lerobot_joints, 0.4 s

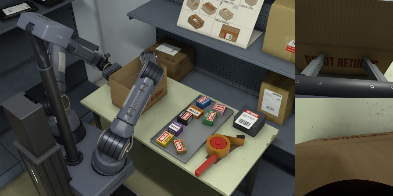R joints -17 61 17 66 -40 73 136, 548 6 31, -1 -11 -99, -100 1 1, 68. L joints 29 46 8 90 46 77 43, 486 165 78, 1 -97 -24, -100 -1 -1, 90. Torso joints 361. Base. Camera -490 -941 1218, 54 52 -66, 66 -75 -5
{"right_j1.pos": -17.4, "right_j2.pos": 60.7, "right_j3.pos": 17.2, "right_j4.pos": 66.3, "right_j5.pos": -39.6, "right_j6.pos": 73.3, "right_j7.pos": 136.4, "right_grip.pos": 62, "left_j1.pos": 28.9, "left_j2.pos": 45.7, "left_j3.pos": 7.7, "left_j4.pos": 89.7, "left_j5.pos": 46.2, "left_j6.pos": 77.3, "left_j7.pos": 43.3, "left_grip.pos": 82, "t1.pos": 361.1, "forward.pos": 0.0, "left.pos": 0.0, "turn_left.pos": 0.0}

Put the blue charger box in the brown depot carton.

{"right_j1.pos": -17.3, "right_j2.pos": 60.7, "right_j3.pos": 17.2, "right_j4.pos": 66.4, "right_j5.pos": -39.6, "right_j6.pos": 73.2, "right_j7.pos": 136.4, "right_grip.pos": 75, "left_j1.pos": 28.9, "left_j2.pos": 45.7, "left_j3.pos": 7.7, "left_j4.pos": 89.6, "left_j5.pos": 46.2, "left_j6.pos": 77.3, "left_j7.pos": 43.3, "left_grip.pos": 82, "t1.pos": 360.9, "forward.pos": -0.1, "left.pos": 0.1, "turn_left.pos": 0.0}
